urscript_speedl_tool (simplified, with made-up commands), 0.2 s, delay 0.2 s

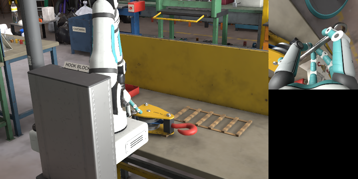R -91 721 1519, 1 100 0, -78 1 62, 17, tips 0 -17 147, 55 -25 149, 11 12 146, -9 14 146, -104 -34 136. Base. Camera 833, -1 35 94, 100 4 0

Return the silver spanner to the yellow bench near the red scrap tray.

speedl(in_tool([0.000, 0.000, 0.000, 0.00, 0.00, 0.00]), a=5)
rq_move(251)
set_thumb([0.000, 0.000, 0.000])
set_index([0.000, 0.000, 0.000])
set_middle([0.000, 0.000, 0.000])
set_ring([0.000, 0.000, 0.000])
set_little([0.000, 0.000, 0.000])
set_base([0.000, 0.000, 0.00])
